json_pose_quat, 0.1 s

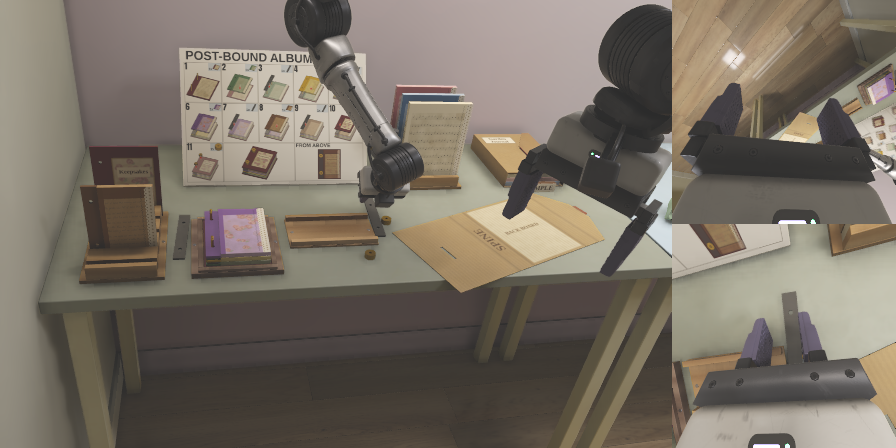R -38 -200 53, -53 -43 -73, -59 80 -4, 35. L 473 183 389, 9 -14 -99, -24 -96 12, 94. Base. Camera 1021 177 693, -77 -33 -54, -45 89 9
{"right": {"position": [-0.038, -0.200, 0.053], "rotation": [0.343, 0.283, -0.886, 0.131], "gripper": 0.035}, "left": {"position": [0.473, 0.183, 0.389], "rotation": [0.065, 0.990, -0.115, 0.053], "gripper": 0.094}, "base": [0.000, 0.000, 0.000]}

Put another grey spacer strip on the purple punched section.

{"right": {"position": [-0.044, -0.197, 0.052], "rotation": [0.363, 0.271, -0.883, 0.118]}}
